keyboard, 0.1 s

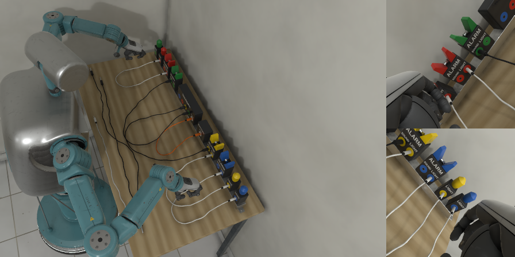R 111 1141 515, 7 98 -20, 94 1 35, 13, tips 18 28 107, 18 67 108, 6 44 74. L -178 1140 1282, -7 98 19, -94 0 -35, 12, tips 18 -28 106, 17 -66 108, 6 -44 74. Base. Camera 1295, 9 80 60, 99 -11 0

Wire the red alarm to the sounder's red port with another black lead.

B -27 4 0.0
